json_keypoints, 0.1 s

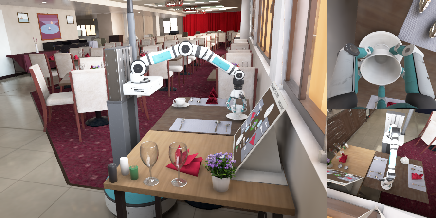R 748 98 75, -1 0 -100, -81 59 1, 74, tips 0 -44 146, 41 -13 146, 27 36 146, -27 37 146, -44 -14 146. Base. Camera 759 -1760 659, -28 91 -30, 96 28 -4
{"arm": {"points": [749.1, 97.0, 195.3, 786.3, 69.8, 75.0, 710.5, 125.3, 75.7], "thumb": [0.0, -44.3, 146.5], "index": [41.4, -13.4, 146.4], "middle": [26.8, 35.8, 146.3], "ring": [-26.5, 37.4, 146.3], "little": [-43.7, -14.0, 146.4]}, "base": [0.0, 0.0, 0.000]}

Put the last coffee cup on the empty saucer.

{"arm": {"points": [748.1, 96.8, 177.0, 779.2, 74.0, 56.7, 715.6, 120.7, 57.3], "thumb": [0.0, -31.3, 142.9], "index": [23.4, -7.8, 141.3], "middle": [14.9, 21.8, 141.3], "ring": [-14.8, 21.5, 140.7], "little": [-25.7, -7.4, 141.4]}}
